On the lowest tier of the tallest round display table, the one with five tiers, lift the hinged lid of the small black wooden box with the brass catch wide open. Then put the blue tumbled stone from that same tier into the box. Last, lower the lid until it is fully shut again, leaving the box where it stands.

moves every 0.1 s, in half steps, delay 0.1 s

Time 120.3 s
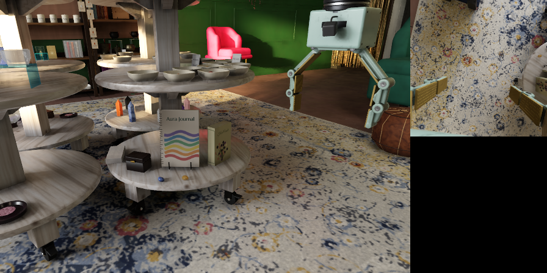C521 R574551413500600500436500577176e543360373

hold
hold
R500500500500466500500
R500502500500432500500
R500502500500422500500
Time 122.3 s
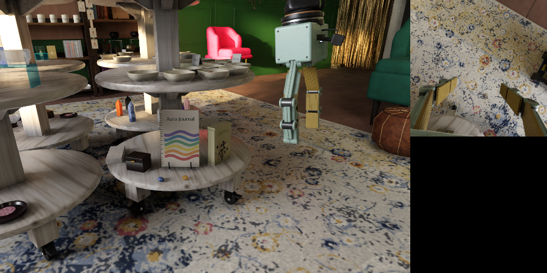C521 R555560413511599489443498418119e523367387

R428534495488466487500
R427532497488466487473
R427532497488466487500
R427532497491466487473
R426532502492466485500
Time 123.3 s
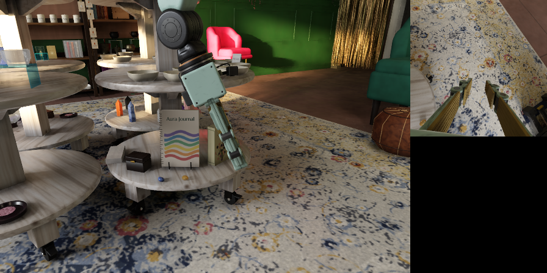C521 R515578415543590492504490401030e472387406

R431528525504466483500
R434528528506466483480
R435526530511466485500
R436524531512464486500
R436524531512464486500
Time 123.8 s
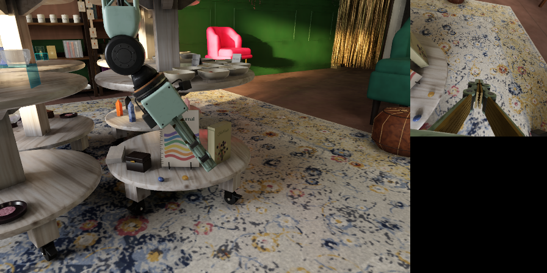C521 R496586423555582512534491406000e447399407

R436524534515466487500
R436522534516466488500
R436522537517464489500
R435524538517464492500
R432524538517464492500
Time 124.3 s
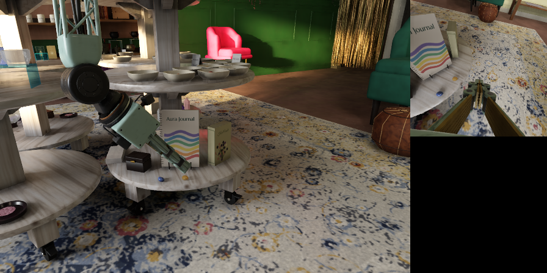C521 R476593433555572542564497423000e429414405

R427524542517464492500
R423528543519464494500
R419528544519464494500
R414530546519464494500
R412530546519464494500
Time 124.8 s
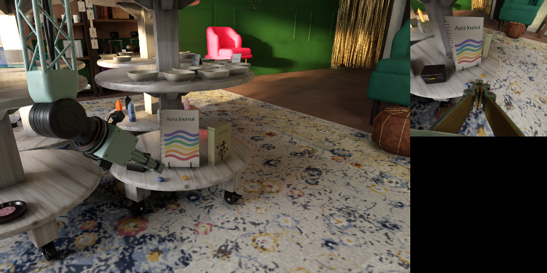C521 R456600444544562565583500444000e416432399

R410528544520464492500
R415524540519466494500
R422522533516470494500
R442514526513478496500
R463510515509484498500
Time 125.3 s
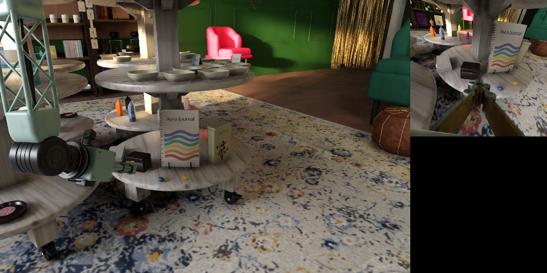C521 R431607456527548584595500470000e407449391

R484504509
R500502503503494500500
hold
hold
hold
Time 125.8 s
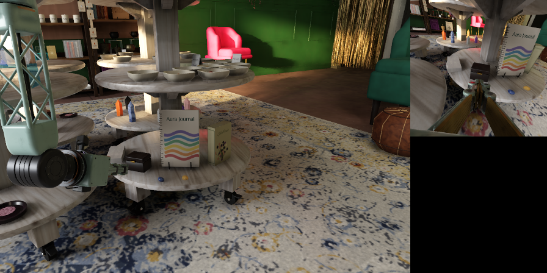C521 R429607457523545586597500474000e408451390

hold
R501510516500504500500
R503520533500506500500
R504524540500506500500
R504518540
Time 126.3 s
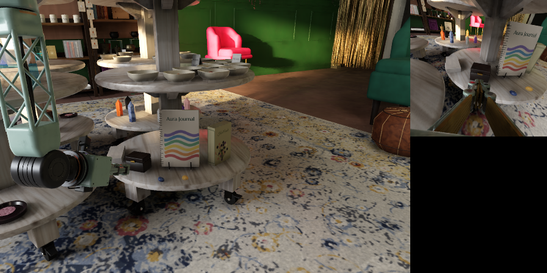C521 R430610462525545586596500472000e408455388

R507514534497502500500
R509506527
R506496516499500501500
R503486506
R500478503
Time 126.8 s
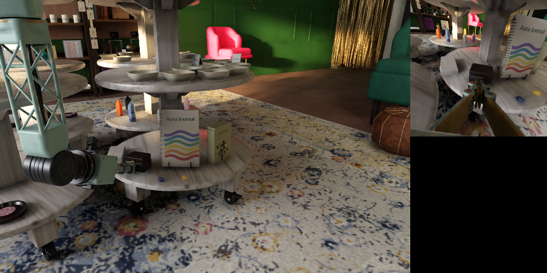C521 R431612469527545585595500470000e411455388

R501476501
R504474504
R504472510
R504474513
R505478512
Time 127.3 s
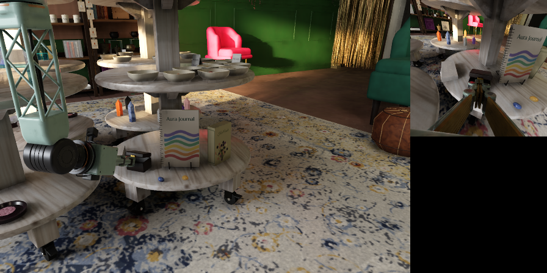C521 R432605470526546585595500470000e411448392

R505478514
R505478517
R506480519
R508482520
R506484522
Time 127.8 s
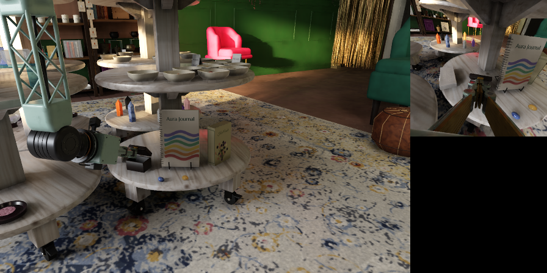C521 R433599475527546585595500470000e413442394

R507486523
R509490524
R510492523
R510494523
R509498524
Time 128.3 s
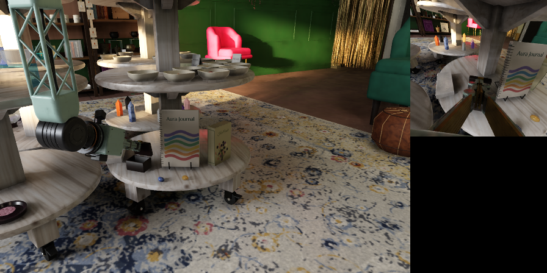C521 R436596481527546585595500470000e416440396

R509502524
R508504520
R504502510
hold
R500500500
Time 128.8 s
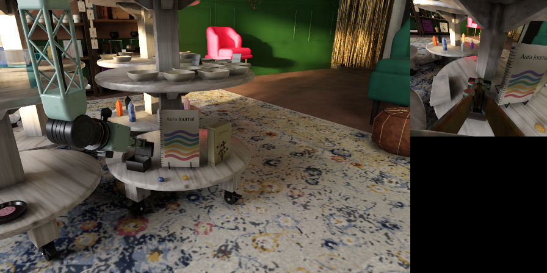C521 R438596486527546585595500470000e418441396

hold
hold
hold
R506500483500502500514
R513500467499504501500
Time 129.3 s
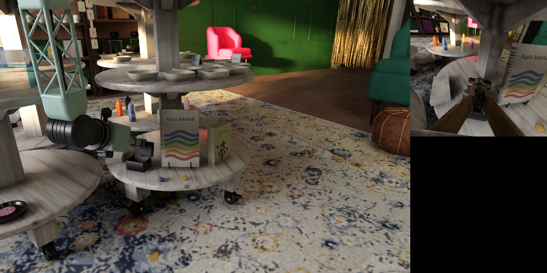C521 R438597485527546585595500469000e418441396

R521502449496506501500
R527504435496508501525
R533506424496510501500
R539510421494512503509
R542518427491512502500
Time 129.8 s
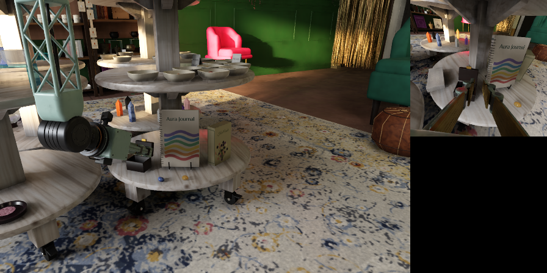C521 R446598466531550580593501463034e419437398

R543528434490512501505
R544536444489514502500
R542540457488514505500
R531532474490510504500
R519524485491506502500
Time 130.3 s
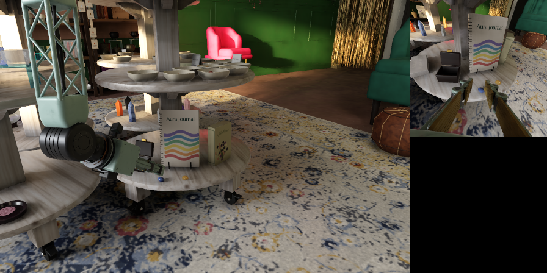C521 R456607452537558572589501454039e424440398

R510512493
hold
hold
hold
R504512507500502500500
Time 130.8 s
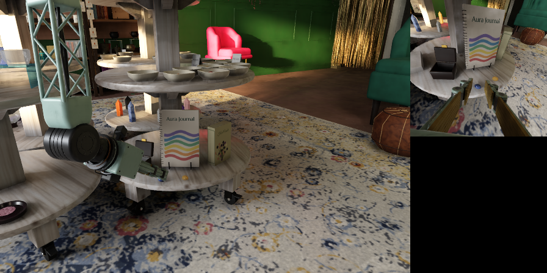C521 R458608452537560571588500453039e425440398

R506522516500504500500
R509524519500506500500
R506518516
R504510510500502500500
R501508504499500501490
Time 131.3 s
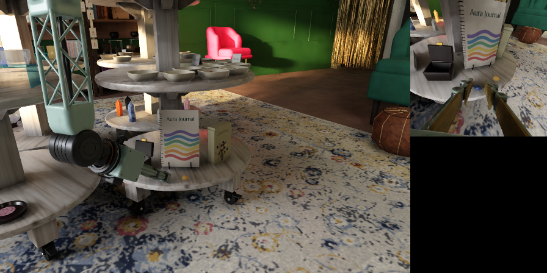C521 R459612455540560569586500450039e425444396

R501508504499500501490
R503508503500500500490
R503508500500500500483
hold
hold
hold
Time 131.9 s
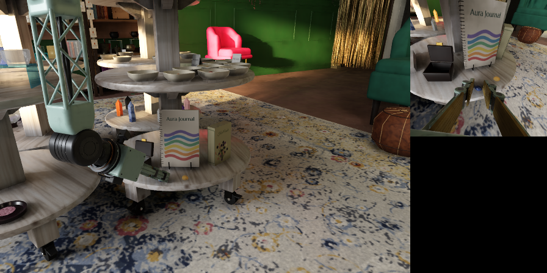C521 R459613456540560569586500450029e425444396

hold
hold
hold
hold
hold
R499492501499498501500
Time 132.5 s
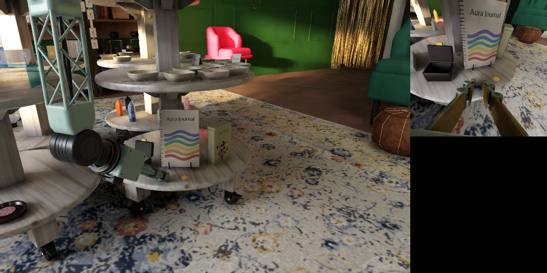C521 R459613456540560569586500450023e425444396

R495474507499496501500
R486452518499494501500
R476444524497490500500
R462448535497488500500
R450460546496484501500
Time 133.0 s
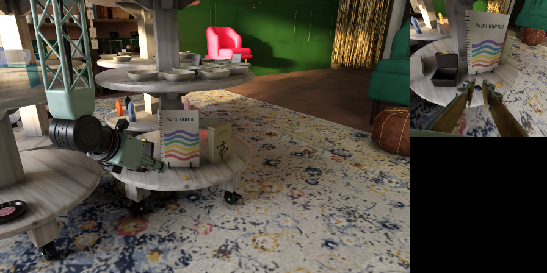C521 R455602460535561571589500455022e425431400

R442478553494482503500
R441492554493482504500
R442496553493482504500
R448496547494482505500
R460498536496486504500
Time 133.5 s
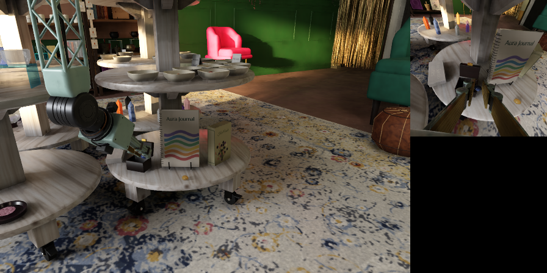C521 R440598474525565572595499469022e421425401

R475500523497490503500
R488500511
R496500504500496503500
hold
hold
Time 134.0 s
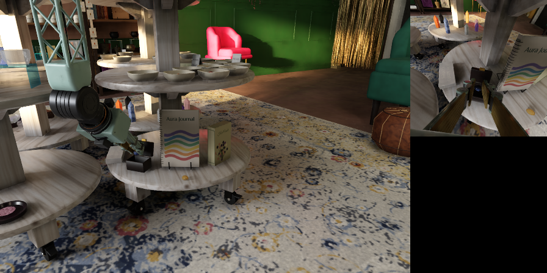C521 R435598478519567572597500475022e422424402

R500516503496500501500
R500530506490502504500
R501534507489502502500
R501530504489500502500
R500528503491500502500
